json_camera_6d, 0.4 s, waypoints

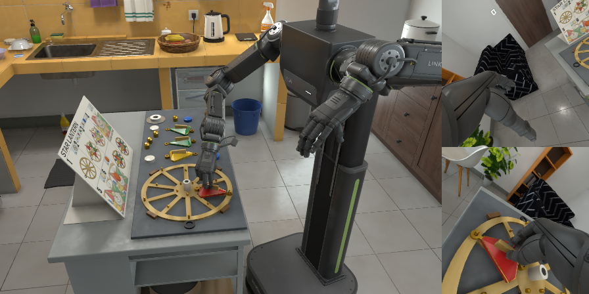R -39 131 1278, -1 88 47, -25 45 -86, 4, tips 13 31 105, 21 46 106, 5 48 105, -8 36 47, -19 35 42. L 212 -7 784, 1 85 52, 92 -21 33, 81, tips 13 10 103, 18 -89 104, 3 -90 105, -11 -90 102, -24 -88 86. Base. Camera 830, 0 -85 -52
{"right": {"position": [-0.039, 0.131, 1.278], "rotation": [0.967, 0.128, -0.220, -0.254, 0.449, -0.857], "gripper": 0.004, "thumb": [0.013, 0.031, 0.105], "index": [0.021, 0.046, 0.106], "middle": [0.005, 0.048, 0.105], "ring": [-0.008, 0.036, 0.047], "little": [-0.019, 0.035, 0.042]}, "left": {"position": [0.212, -0.007, 0.784], "rotation": [-0.385, -0.481, 0.788, 0.923, -0.206, 0.325], "gripper": 0.081, "thumb": [0.013, 0.010, 0.103], "index": [0.018, -0.089, 0.104], "middle": [0.003, -0.090, 0.105], "ring": [-0.011, -0.090, 0.102], "little": [-0.024, -0.088, 0.086]}, "base": [0.000, 0.000, 0.000]}

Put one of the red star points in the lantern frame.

{"right": {"position": [-0.039, 0.131, 1.278], "rotation": [0.967, 0.129, -0.220, -0.254, 0.449, -0.857], "gripper": 0.015, "thumb": [0.013, 0.024, 0.105], "index": [0.020, 0.055, 0.106], "middle": [0.006, 0.055, 0.105], "ring": [-0.008, 0.035, 0.047], "little": [-0.018, 0.035, 0.043]}, "left": {"position": [0.212, -0.007, 0.784], "rotation": [-0.385, -0.480, 0.789, 0.923, -0.206, 0.325], "gripper": 0.081, "thumb": [0.013, 0.010, 0.103], "index": [0.018, -0.089, 0.104], "middle": [0.003, -0.090, 0.105], "ring": [-0.011, -0.090, 0.102], "little": [-0.024, -0.088, 0.086]}, "base": [0.000, 0.000, 0.000]}
